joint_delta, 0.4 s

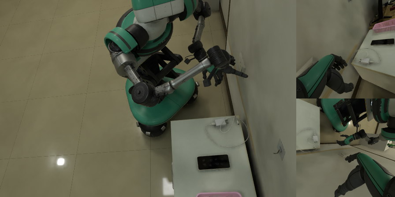R joints 107 24 -57 84 -78 91 56, 604 21 505, 55 51 -66, -83 26 -49, 96, tips 15 -10 124, 23 103 125, 6 105 126, -10 40 66, -21 39 59. L joints 12 45 -42 142 -16 -71 70, 417 102 192, 19 -16 -97, -98 -8 -17, 57, tips 15 -10 124, 21 -83 126, 4 -83 125, -12 -84 122, -27 -85 109. Torso joints 68. Camera 946 -612 1410, -50 27 -82, 69 70 -19

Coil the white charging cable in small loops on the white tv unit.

R367584543584532386512490t500507502i500496501m500494500r500501500l500500500 L490508503498496511508501t500500500i500501500m500500500r500500500l500500500
